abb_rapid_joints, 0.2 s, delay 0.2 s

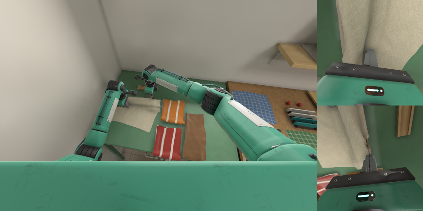R joints 62 1 -76 56 61 -83 -26, 664 55 844, 0 4 -100, 98 -19 -1, 1. L joints 23 10 -13 84 19 -100 -87, 616 223 795, 7 -9 -99, -98 18 -8, 0. Torso joints 724. Base. Head 0 55. Camera 127 1 1504, 57 0 -82, 0 -100 0
T_ROB_R: MoveAbsJ [61.8,0.8,-76.1,55.9,60.5,-82.7,-26.3], vmax, fine, tool0;
T_ROB_R: g_MoveTo 1.2;
T_ROB_L: MoveAbsJ [23.2,10.0,-13.5,84.2,18.7,-99.7,-86.9], vmax, fine, tool0;
T_ROB_L: g_MoveTo 0.0;
Set_torso [724.3];
Set_base [0.0,0.0,0.0];
Set_head [0.0,55.1];

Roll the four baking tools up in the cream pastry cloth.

T_ROB_R: MoveAbsJ [61.8,1.0,-76.1,56.0,60.4,-82.5,-26.4], vmax, fine, tool0;
T_ROB_R: g_MoveTo 0.0;
T_ROB_L: MoveAbsJ [23.2,9.9,-13.4,84.1,18.7,-99.5,-86.9], vmax, fine, tool0;
Set_base [0.1,0.1,0.0];
